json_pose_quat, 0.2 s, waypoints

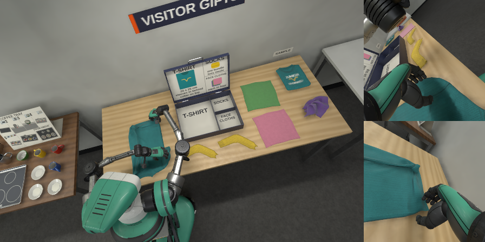R 701 -188 863, 0 1 -100, 51 86 1, 44, tips 15 18 124, 21 76 125, 4 76 125, -12 77 122, -28 79 109. L 380 -181 867, -1 0 -100, 1 100 0, 50, tips 15 -14 125, 21 -79 125, 4 -80 125, -12 -80 121, -27 -82 109. Base. Camera -146 -447 2270, 48 4 -87, -21 -97 -16
{"right": {"position": [0.701, -0.188, 0.863], "rotation": [0.003, -0.267, -0.964, -0.005], "gripper": 0.044, "thumb": [0.015, 0.018, 0.124], "index": [0.021, 0.076, 0.125], "middle": [0.004, 0.076, 0.125], "ring": [-0.012, 0.077, 0.122], "little": [-0.028, 0.079, 0.109]}, "left": {"position": [0.380, -0.181, 0.867], "rotation": [0.003, -0.007, -1.000, 0.000], "gripper": 0.050, "thumb": [0.015, -0.014, 0.125], "index": [0.021, -0.079, 0.125], "middle": [0.004, -0.080, 0.125], "ring": [-0.012, -0.080, 0.121], "little": [-0.027, -0.082, 0.109]}, "base": [0.000, 0.000, 0.000]}

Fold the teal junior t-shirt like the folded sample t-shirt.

{"right": {"position": [0.702, -0.187, 0.856], "rotation": [0.002, -0.267, -0.964, -0.005], "thumb": [0.015, 0.017, 0.124], "index": [0.021, 0.077, 0.125]}, "left": {"position": [0.379, -0.208, 0.855], "rotation": [0.000, -0.017, -1.000, 0.005], "gripper": 0.049, "little": [-0.028, -0.082, 0.109]}}
